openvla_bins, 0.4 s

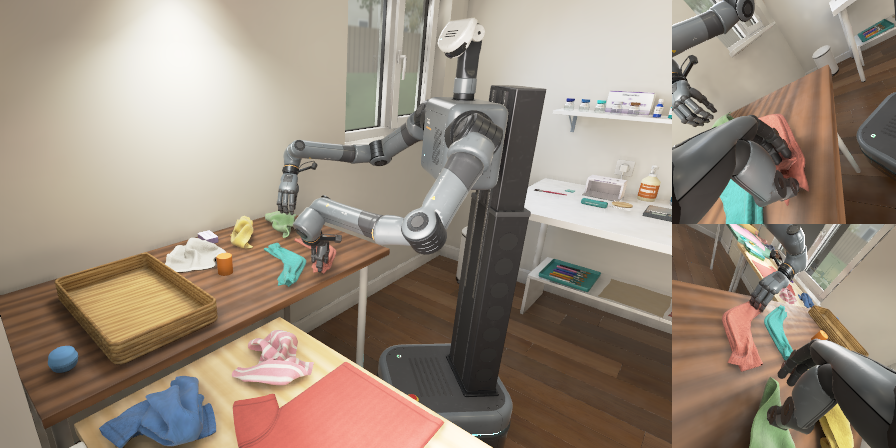R -175 -60 1646, -2 94 35, -16 34 -93, 40, tips 17 18 124, 26 76 124, 6 75 125, -15 75 121. L -48 132 1383, -1 90 44, -16 43 -89, 29, tips 17 -24 124, 26 -69 125, 6 -69 125, -15 -70 121. Base. Camera 1378, 2 -93 -36

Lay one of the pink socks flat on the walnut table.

128 128 128 128 128 128 107 128 128 128 128 128 128 128 128 128 128 128 128 129 127 130 136 128 127 15 129 116 125 127 134 126 128 132 127 128 131 128 128 128 128
